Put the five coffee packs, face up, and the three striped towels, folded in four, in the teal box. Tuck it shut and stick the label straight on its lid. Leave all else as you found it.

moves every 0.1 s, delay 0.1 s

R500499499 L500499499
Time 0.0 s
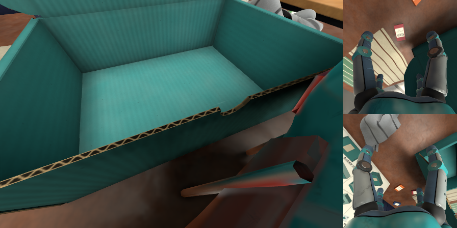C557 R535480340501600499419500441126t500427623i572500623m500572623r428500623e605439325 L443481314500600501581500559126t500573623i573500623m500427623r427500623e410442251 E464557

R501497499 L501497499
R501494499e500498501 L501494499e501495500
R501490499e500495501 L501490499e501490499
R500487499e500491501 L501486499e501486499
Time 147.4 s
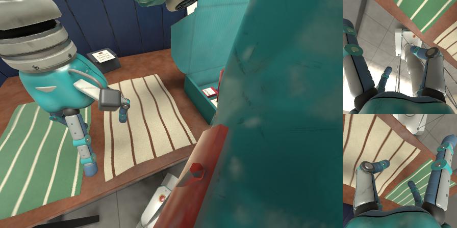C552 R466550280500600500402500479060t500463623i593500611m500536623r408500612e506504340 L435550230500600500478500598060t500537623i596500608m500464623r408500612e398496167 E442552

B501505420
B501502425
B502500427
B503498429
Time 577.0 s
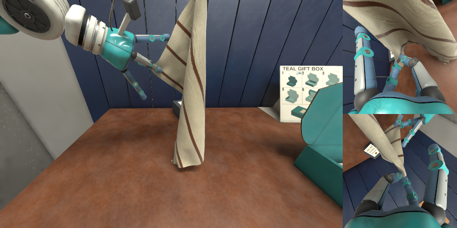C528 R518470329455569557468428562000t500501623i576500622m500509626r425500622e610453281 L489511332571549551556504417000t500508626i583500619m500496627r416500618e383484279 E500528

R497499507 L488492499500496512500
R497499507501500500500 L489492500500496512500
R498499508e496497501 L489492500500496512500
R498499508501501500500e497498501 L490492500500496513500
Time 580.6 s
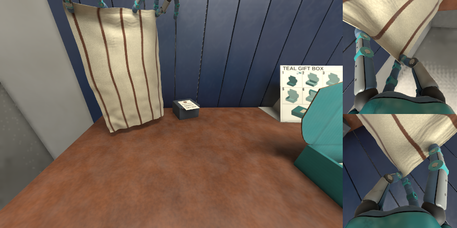C528 R489474376459561568469421552000t500501623i576500622m500509626r425500622e564457294 L437474345459562567532579447000t500508626i583500619m500496627r416500618e393442279 E500528

hold
hold
hold
hold
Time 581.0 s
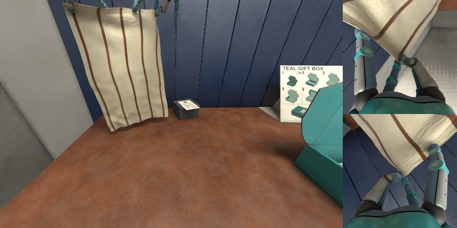C528 R489474376459561568469421552000t500501623i576500622m500509626r425500622e564457294 L437474345459562567532579447000t500508626i583500619m500496627r416500618e393442279 E500528

hold
hold
hold
hold
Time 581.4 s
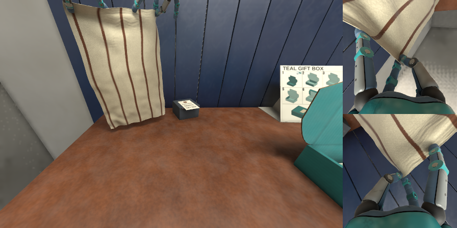C528 R489474376459561568469421552000t500501623i576500622m500509626r425500622e564457294 L437474345459562567532579447000t500508626i583500619m500496627r416500618e393442279 E500528

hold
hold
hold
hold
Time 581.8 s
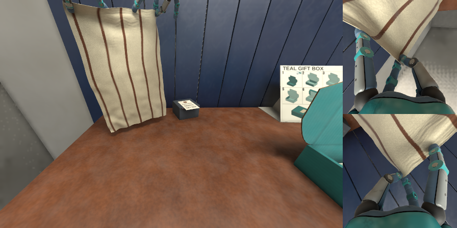C528 R489474376459561568469421552000t500501623i576500622m500509626r425500622e564457294 L437474345459562567532579447000t500508626i583500619m500496627r416500618e393442279 E500528

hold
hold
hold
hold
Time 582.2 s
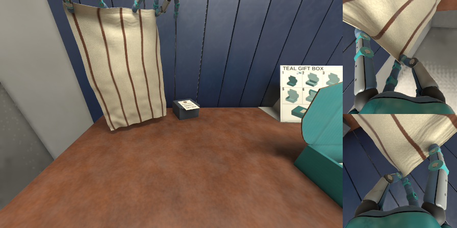C528 R489474376459561568469421552000t500501623i576500622m500509626r425500622e564457294 L437474345459562567532579447000t500508626i583500619m500496627r416500618e393442279 E500528

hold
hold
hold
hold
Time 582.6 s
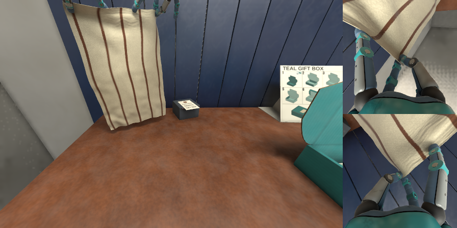C528 R489474376459561568469421552000t500501623i576500622m500509626r425500622e564457294 L437474345459562567532579447000t500508626i583500619m500496627r416500618e393442279 E500528

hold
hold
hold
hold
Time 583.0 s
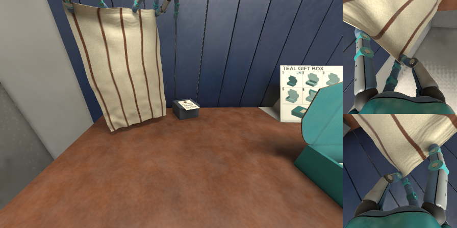C528 R489474376459561568469421552000t500501623i576500622m500509626r425500622e564457294 L437474345459562567532579447000t500508626i583500619m500496627r416500618e393442279 E500528

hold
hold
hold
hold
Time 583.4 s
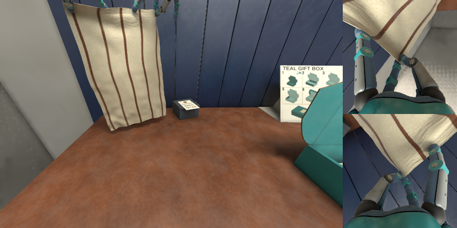C528 R489474376459561568469421552000t500501623i576500622m500509626r425500622e564457294 L437474345459562567532579447000t500508626i583500619m500496627r416500618e393442279 E500528

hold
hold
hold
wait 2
R503501495500500499500 L502501495499500500500
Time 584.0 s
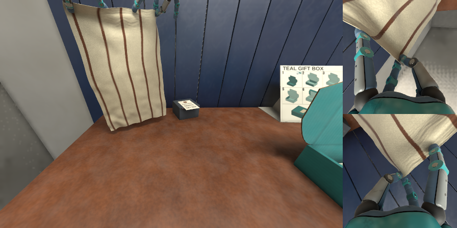C528 R489474376459561568469421552000t500501623i576500622m500509626r425500622e564457294 L437474345459562567532579447000t500508626i583500619m500496627r416500618e393442279 E500528

R505504491499500499500 L504504491
R508507488498500499500 L508506488498500499500
R510509485497500498500 L510508485497500498500
R511512482496500498500 L511511481496500498500
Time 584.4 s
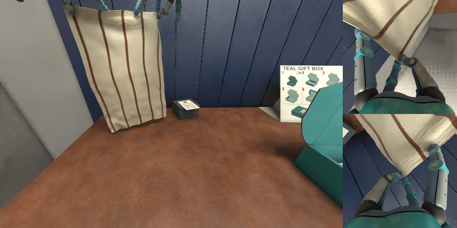C528 R492478372460564566467423555000t500501623i576500622m500509626r425500622e570457294 L440478341460565565534576445000t500508626i583500619m500496627r416500618e393443280 E500528

R511514480496500498500 L511513479496500498500
R512515480496500497500 L512515480496500497500e504498501
R512516480496500497500 L512515480496500497500e506491499
R512516480495500497500 L511515480496500498500e506494501
